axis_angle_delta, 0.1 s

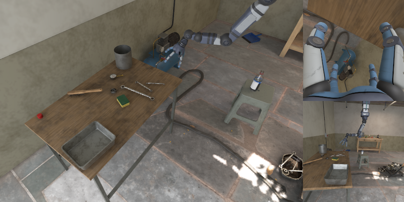R -193 478 929, -15 37 -92, 18 92 34, 150, tips 0 -86 147, 86 0 147, 0 86 147, -86 0 147. Base. Camera -1353 -264 1892, 52 44 -73, 64 -77 0

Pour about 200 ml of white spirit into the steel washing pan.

position: 1.1 0.3 -2.3; rotation: 0.83 0.47 -0.29 8.5; middle: 0.0 0.0 0.0
